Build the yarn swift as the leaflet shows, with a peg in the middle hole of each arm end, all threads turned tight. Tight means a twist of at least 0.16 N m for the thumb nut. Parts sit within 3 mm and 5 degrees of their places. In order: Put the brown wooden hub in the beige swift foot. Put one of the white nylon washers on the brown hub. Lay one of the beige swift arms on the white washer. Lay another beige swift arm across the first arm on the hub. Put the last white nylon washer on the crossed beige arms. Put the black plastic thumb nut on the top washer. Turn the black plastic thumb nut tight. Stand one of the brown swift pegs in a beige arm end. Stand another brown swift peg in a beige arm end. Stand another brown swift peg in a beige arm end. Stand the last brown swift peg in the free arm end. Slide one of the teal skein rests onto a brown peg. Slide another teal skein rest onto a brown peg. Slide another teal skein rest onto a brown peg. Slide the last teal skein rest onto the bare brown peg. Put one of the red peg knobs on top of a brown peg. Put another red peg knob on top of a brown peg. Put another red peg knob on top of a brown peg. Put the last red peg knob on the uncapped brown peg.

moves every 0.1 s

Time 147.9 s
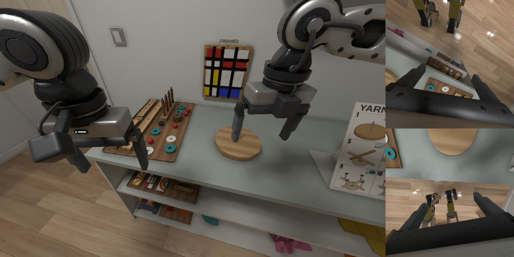C538 R540553311500600500600500505110e607509284 L460558293500600500400500494110e392519278 E497538

hold
E490498
E465494
E434489
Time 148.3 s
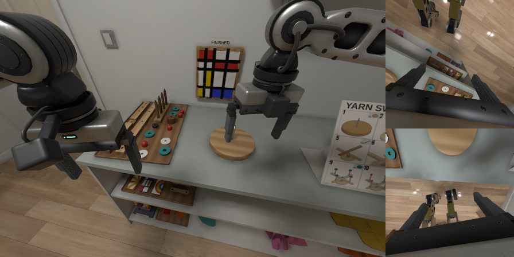C537 R536556312500600500599500511110e604512289 L457561290500600500401500489110e389522271 E492537

E410484
E405483
E422486
E452492
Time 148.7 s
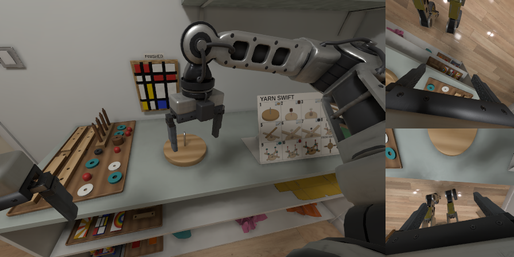C534 R501556320500600500589500546110e572512323 L435560271500600500412500453110e379521228 E471533

hold
hold
hold
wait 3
R500499500 L500499500
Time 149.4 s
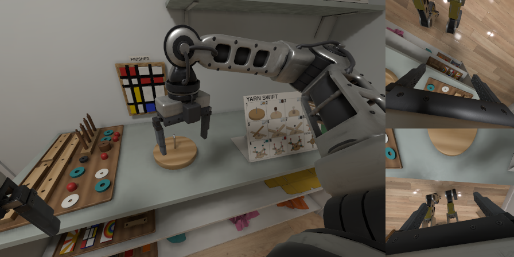C533 R497558320500600500585500553110e568514328 L435563266500600500415500447110e382524219 E468533

R500495500e500495500 L500495500e500495500
R500489500e500489500 L500489500e500489500
R500489500e500488500 L500489500e500488500
R500494500 L500494500
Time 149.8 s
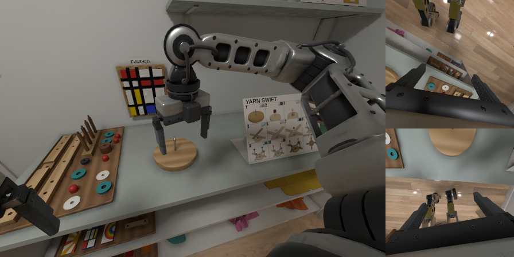C533 R494557320500600500585500553110e565513328 L432561266500600500415500447110e379522220 E468533

L500499500
hold
hold
hold
B508500506
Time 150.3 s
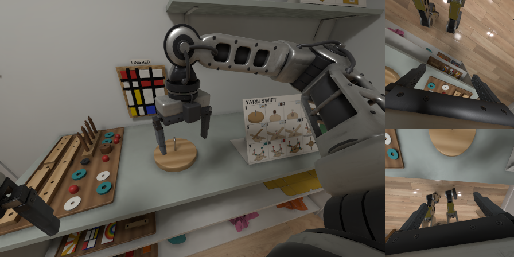C533 R496558320500600500585500553110e567515329 L434563266500600500416500446110e381524219 E468533

B523500518
B538501530
R497502502 B548502537
B551502539
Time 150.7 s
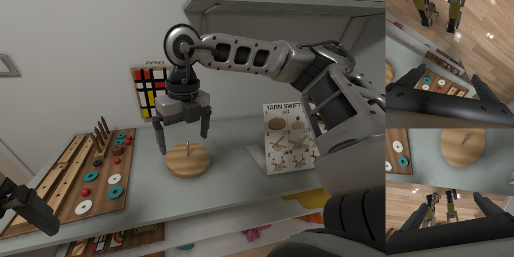C532 R490555322500600500584500554110e561511331 L429560267500600500416500446110e377521220 E468533

L499500499 B546501535
L500500499 B535501527
B519501515
R502499499 L502499499 B505500503
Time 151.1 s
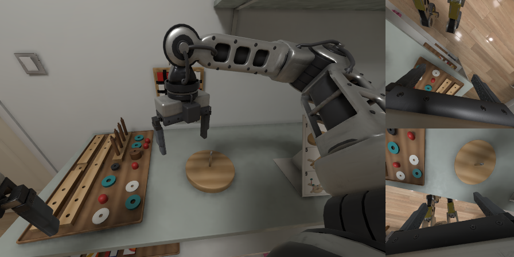C534 R494556317500600500584500554110e565512326 L433561262500600500416500446110e381522215 E468533

B498500491
B498500482
B499500474
R500500500 B500500466
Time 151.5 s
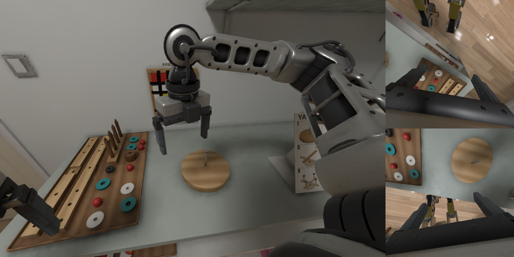C533 R498560323500600500586500552110e569516329 L436565269500600500414500448110e382526224 E468533

B501500457
B501500450
B500500443
B500500437
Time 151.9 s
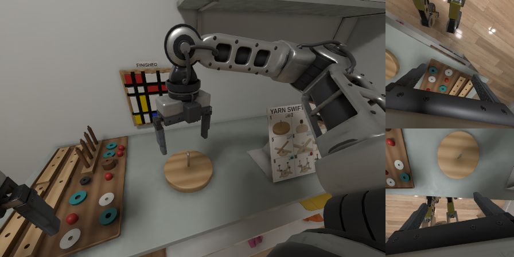C533 R501559320500600500586500550110e572515325 L437563267500600500414500449110e383524223 E468533

R501500500 L501500500 B500500432
B500500428
B500500424
B500500421
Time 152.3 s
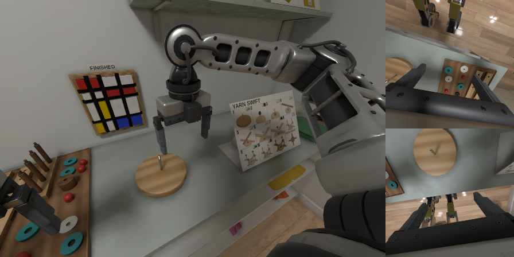C533 R499558320500600500586500550110e570514326 L436562268500600500414500449110e381523223 E468533

B500500420
B500500420
B500500420
B500500422
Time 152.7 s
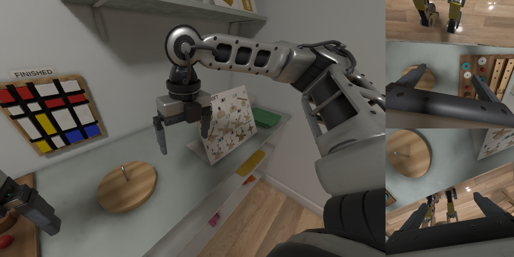C533 R500554315500600500586500551110e571510322 L437559262500600500414500449110e383520217 E468533

B500500424
B500500428
B500500432
B500500438
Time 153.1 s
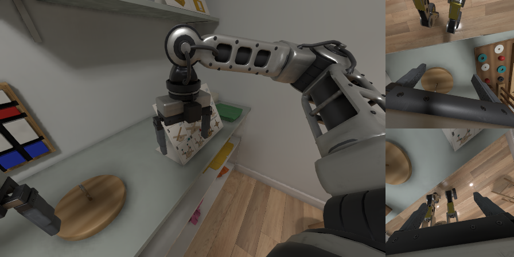C533 R497557322500600500586500551110e569514328 L434562269500600500414500449110e380523224 E468533

B500500444
B500500451
B500500458
B500500466
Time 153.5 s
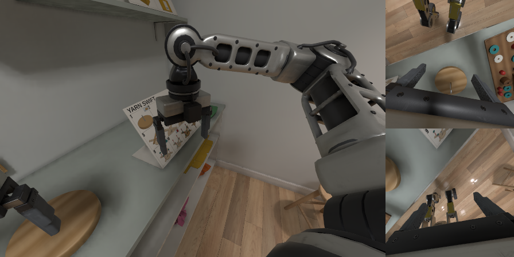C533 R496556320500600500585500553110e569512327 L435560265500600500416500446110e382521220 E468533

R499500500 B500500474
B500500483
R499500500 L499500499 B500500492
hold
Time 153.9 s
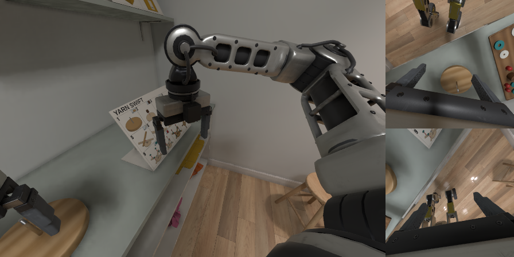C533 R494558320500600500585500552110e565515328 L432563267500600500415500448110e378524221 E468533

hold
hold
hold
E503500
E518502
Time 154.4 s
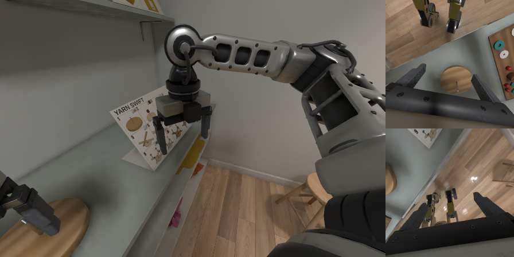C533 R494558320500600500586500552110e565515328 L432563267500600500415500448110e378524221 E468533

E544504
E576508
E606511
E631513
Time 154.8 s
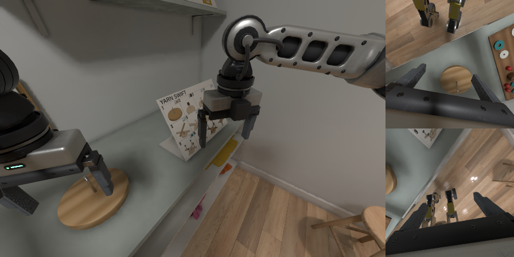C535 R522558317500600500596500528110e593515306 L448563281500600500404500472110e385524251 E488535

E647515
E654516
E651515
E640514
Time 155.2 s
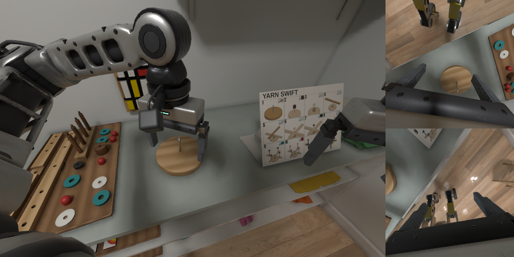C539 R572556287500600500593500463110e621512235 L492560304500600500407500537110e423521319 E526539

E619512
E591509
E557506
hold
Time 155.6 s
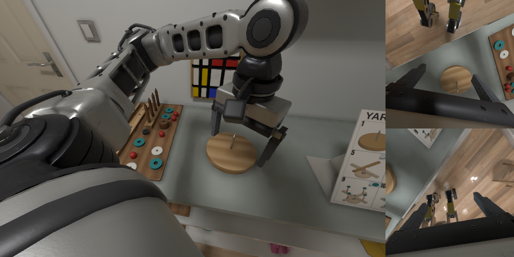C541 R589554250500600500567500426110e609510182 L524559301500600500432500574110e469520344 E548541

hold
hold
hold
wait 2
L497502505500500500460
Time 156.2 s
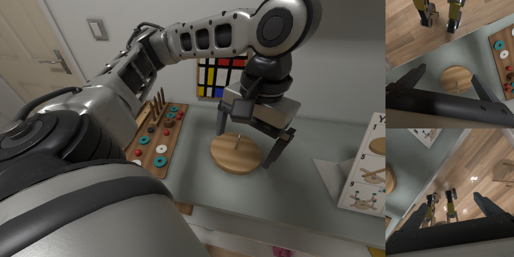C541 R591552248500600500565500424110e609508179 L528557301500600500435500576110e474518347 E549541

L493505511500500500460
L486511520500500500473
L481515529500501500500
L477517536
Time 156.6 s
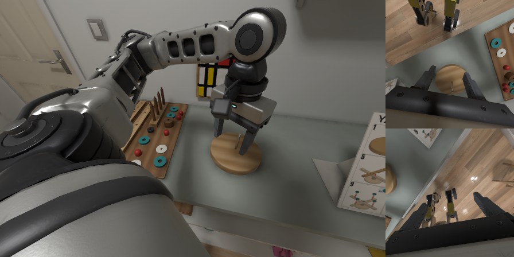C541 R590552248500600500565500424110e609508179 L522561310500600500435500576066e463522348 E549541

L475519539500501500500
L474520539500502500500
L474519539501502500500
L474519540501502500500
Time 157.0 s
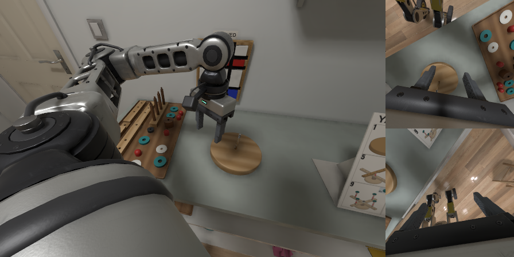C541 R591552248500600500565500424110e609509179 L511570327500600500437500578066e442528344 E549541

L474520540
L474520539500501500500
L474519539500502500500
L475519539
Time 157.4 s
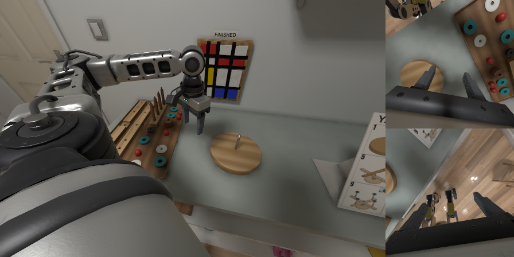C541 R591552248500600500565500424110e609509179 L499579344500600499439501579066e428530337 E549541

L475519540501502500500
L474519540
L474520539501501500500
L475520539500502500500
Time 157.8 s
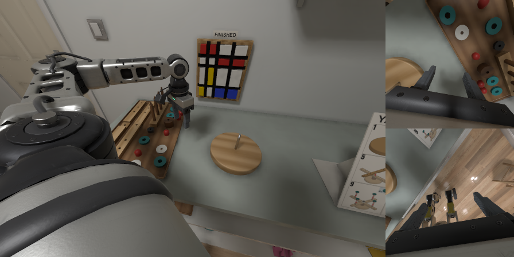C541 R591552248500600500565500424110e609508179 L488587362500600500441501581066e422530333 E549541

L475519540
L475519539501502500500
L475519538
L476518536
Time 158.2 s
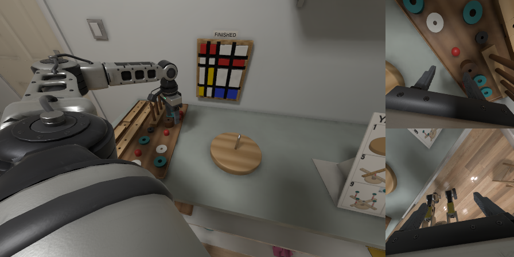C541 R591552248500600500565500424110e609508179 L477596380500600500443501582066e422531334 E549541

L479516532
L486512523
L492507515
hold
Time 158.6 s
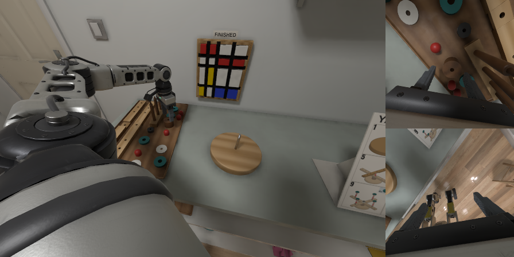C541 R591552248500600500565500424110e609508179 L470601390500600500443500582066e425532336 E549541

hold
L500500500
hold
L500501500
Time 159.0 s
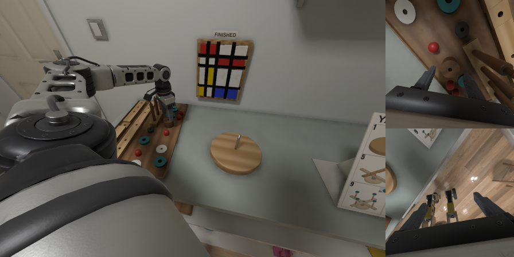C541 R591552248500600500565500424110e609508179 L469602391500600500443500582066e425532336 E549541

L500505501500501501500
L500510502
L500514502
L500517500
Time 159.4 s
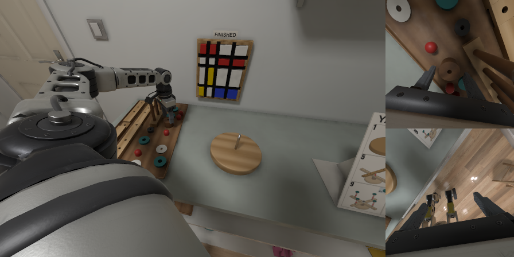C541 R590552248500600500565500424110e609508179 L469606391499600500444500583066e426533336 E549541

L500516500
L500512500
L500507500
L500503500
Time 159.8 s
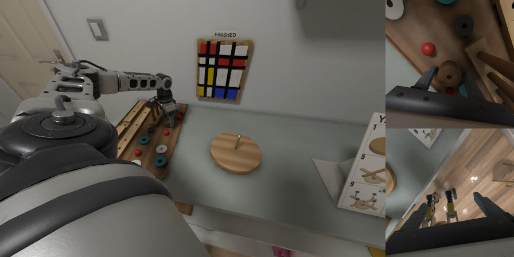C541 R590552248500600500565500424110e609508179 L469611391499600500444500583066e427534337 E549541

L500501500
hold
L500500500500500500460
L500500500500500500460
L500500500500500500460
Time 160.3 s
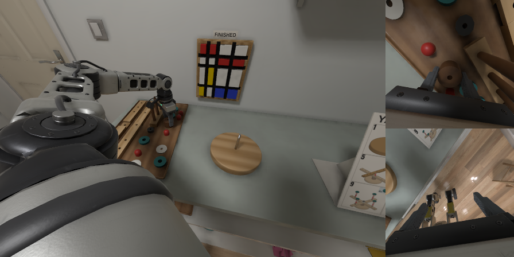C541 R591552248500600500565500424110e609508179 L469611391500600500444500583051e427534337 E549541

L500500500500500500490
L500499500500500500490
L500493500500500500490
L501486500
L506479497
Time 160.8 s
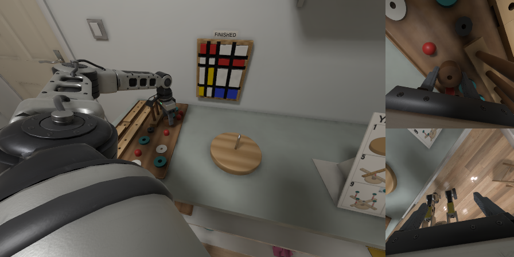C541 R591552248500600500565500424110e609508179 L469608391500600500444500583051e427534337 E549541

L513474493
L521472488
L528474484
L536476480
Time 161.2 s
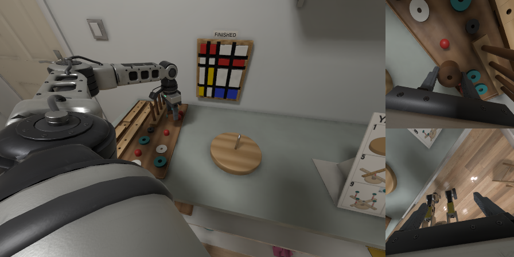C541 R591552248500600500565500424110e609508179 L478597386499600500444499583051e427532337 E549541

L541479477
L544482476
L545484476
L546486475
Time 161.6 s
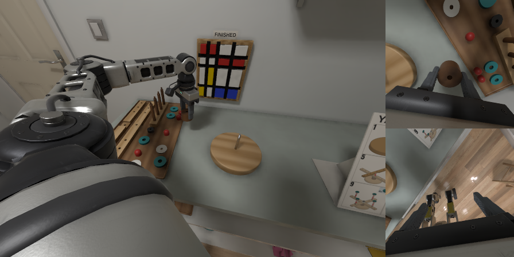C541 R591552248500600500565500424110e609508179 L497588376499600500444499583051e434533341 E549541

L546487475e528499512
L546489475
L547490474
L547491474
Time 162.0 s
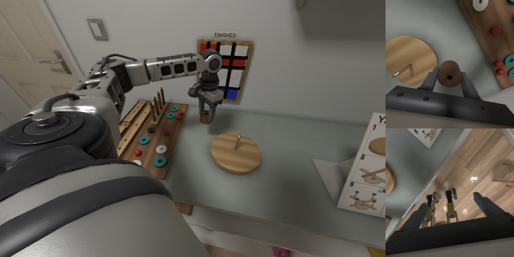C541 R589554247500600500565500424110e608510178 L517585363499600500444499583051e448536345 E549541

L546491475
L543492476
L539494478e534498502
L529496484500500499500e527495501
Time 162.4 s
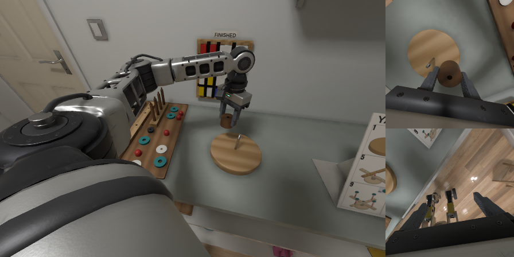C541 R589554247500600500565500424110e608510177 L536582352499600500444499583051e465536347 E549541

L518497491e516498500
L508499496e507500500
Le503499500
hold
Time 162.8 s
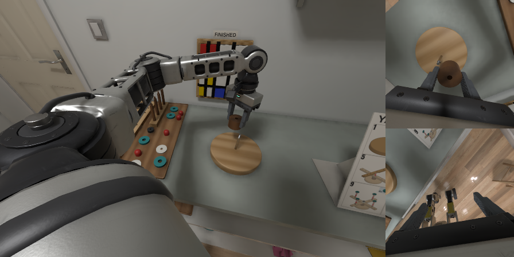C541 R590552248500600500565500424110e609508179 L541579351500600500444500583051e470533348 E549541

hold
L502501496
L505501492
L507502489
L508503488
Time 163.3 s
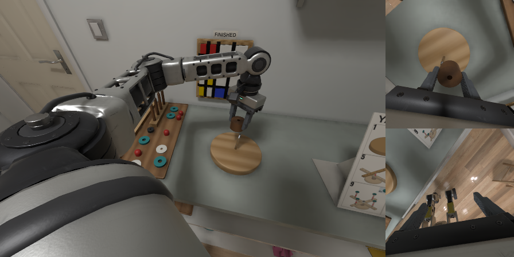C541 R591552248500600500565500424110e609508179 L543580348500600500444500583051e472534348 E549541

L507503489
L506503490
L504504494
L502505497
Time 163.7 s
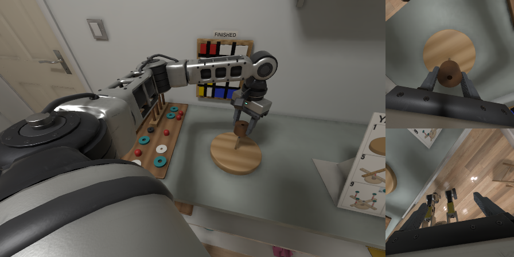C541 R591552248500600500565500424110e609508179 L546581344500600500444500583051e474535347 E549541

L500507499
L500510500
L500512501
L500512500
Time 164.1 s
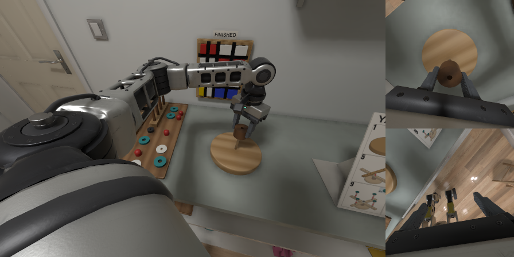C541 R591552248500600500565500424110e609508179 L546585344500600500444500583051e474536347 E549541

L500512500
L500513500
L500516500
L500520500
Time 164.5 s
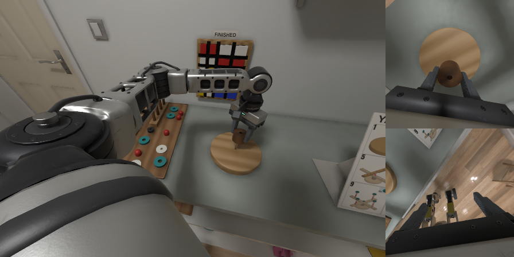C541 R591552248500600500565500424110e609508179 L546592344500600500444500583051e474539347 E549541

L500524500
L500524500
L500519500
L500512500
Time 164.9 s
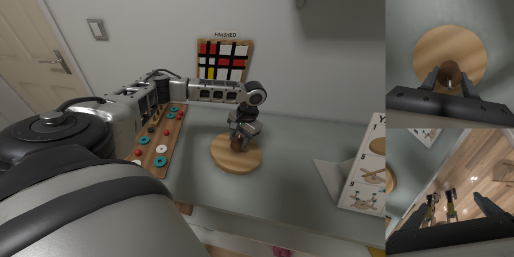C541 R591552248500600500565500424110e609508179 L546601344500600500444500583051e474543346 E549541

L500508500
L500507500
hold
L500501500
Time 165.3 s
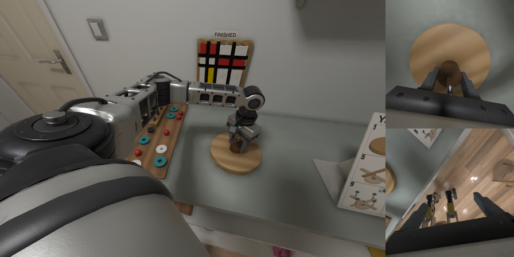C541 R591552248500600500565500424110e609508179 L546604344500600500444500583051e474544346 E549541

L500500500
hold
L500500500500500500515
hold
hold
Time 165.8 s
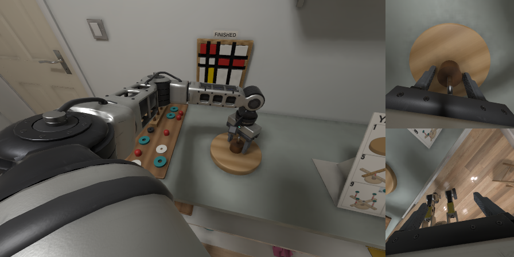C541 R591552248500600500565500424110e609508179 L546605344500600500444500583066e474544346 E549541

hold
L500499500
L500494500
L499487500
L498480500e498489502
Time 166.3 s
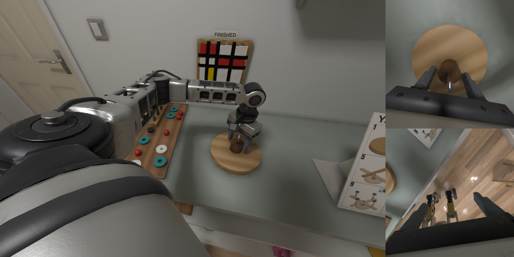C541 R591552248500600500565500424110e609508179 L546601344500600500444500583066e474543346 E549541

L495476498500499500500e495486503
L486477494500497500500
L475480491500495500500
L464487487500492500500
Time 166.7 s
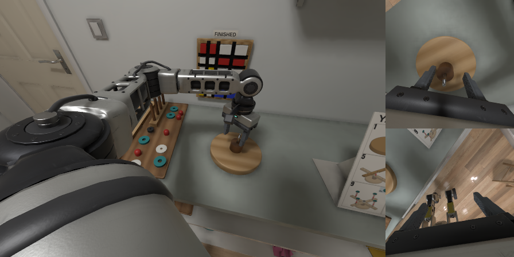C541 R590552248500600500565500424110e609508179 L538591341501600501439500579066e467538348 E549541

L455496484499489501500
L451503483499487501500
L451506485500486500496
L450508489500486500500
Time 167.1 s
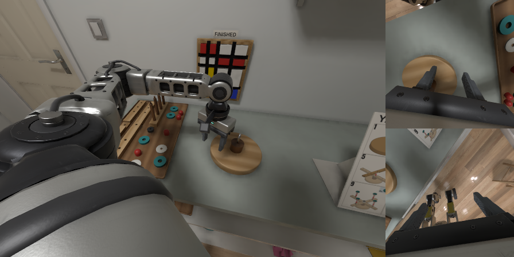C541 R591552248500600500565500424110e609508179 L516592334500600501425500566062e447537345 E549541

L448508495499487500500
L448508502499487500500
L449508507500487501500
L450507513500487501500
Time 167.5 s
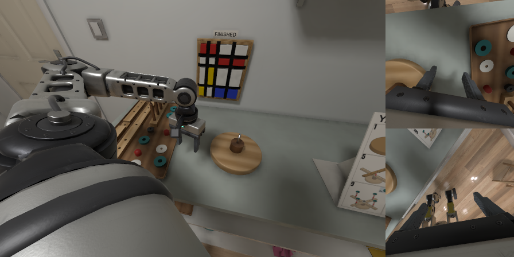C541 R591552248500600500565500424110e609508179 L493595336500600500413500549062e424532335 E549541

L452507519500487500500
L453510522500487500500
L455513522500487500500
L461517520500490500500
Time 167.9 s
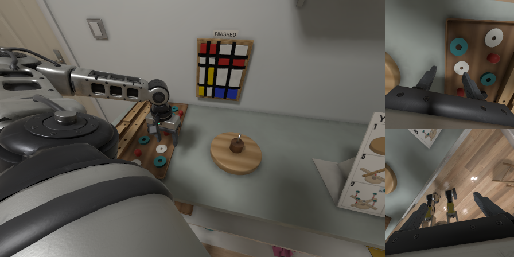C541 R591552248500600500565500424110e609508179 L473600345501600500405501531062e410524322 E549541

L469521516500493501500e490498488
L481520510e498502497
L492515505
L498508501
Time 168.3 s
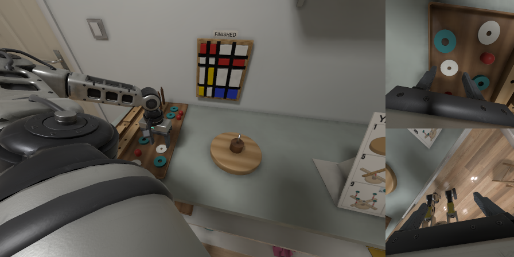C541 R591552248500600500565500424110e609508179 L466608349500600500404500527062e407523319 E549541

hold
hold
L501505500
L501511500
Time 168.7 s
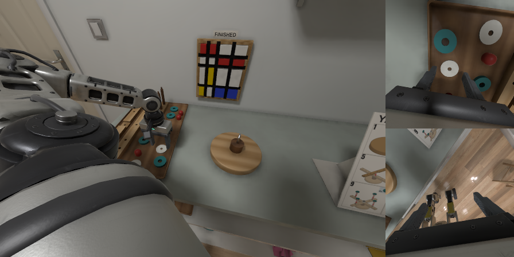C541 R591552248500600500565500424110e609508179 L466610349500600500404500527062e408524320 E549541

L500513499
L500513499
L500509500
L500505500
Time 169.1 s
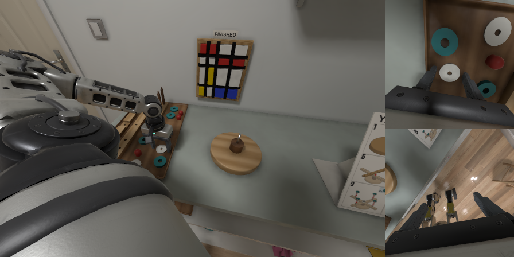C541 R591552248500600500565500424110e609508179 L466615349500600500404500527062e409525322 E549541

hold
hold
L500500501500500499460
L500500501500500500460
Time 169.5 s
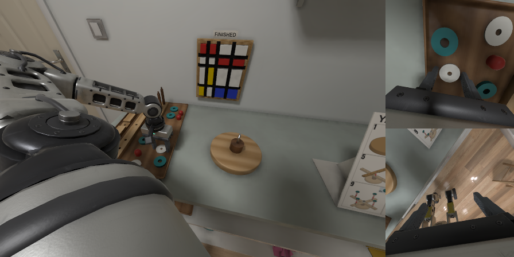C541 R591552248500600500565500424110e609508179 L466615349500600500404500527047e409525322 E549541

L500500500500500500460
L500500500500500500490
L500499500500500500490
L500493500500500500490
